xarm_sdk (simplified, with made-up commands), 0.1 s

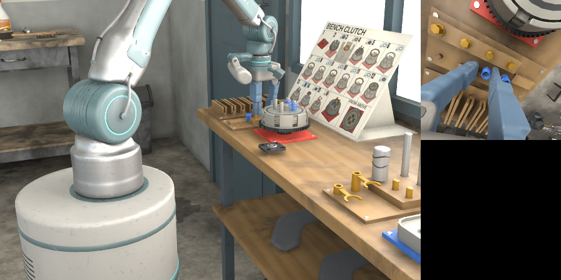R 561 191 18, 0 3 -100, -100 1 0, 26. Base. Camera -291 -1059 437, 46 83 -31, 87 -49 -3
arm.set_servo_cartesian([561.4, 191.4, 17.8, 179.8, 1.5, -90.8])
arm.set_gripper_position(247)
base.move(0.0, 0.0, 0.0)

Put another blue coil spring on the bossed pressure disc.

arm.set_servo_cartesian([561.3, 191.6, 17.6, 179.8, 1.5, -90.9])
arm.set_gripper_position(2)
